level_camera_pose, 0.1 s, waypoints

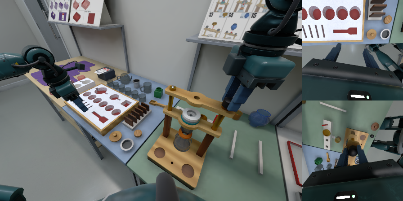R 202 183 220, 0 100 0, -13 0 -99, 27. L -294 313 361, 16 98 13, 65 -1 -76, 68. Base. Head 6 39. Camera 1276, 0 63 78, 100 0 0
R550546305500600500487500401027 L427578340516598513565499424068 B500500500 E500500

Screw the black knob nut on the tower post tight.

R550546305500600500486500401014 L427578340516598512564499423068 E498500
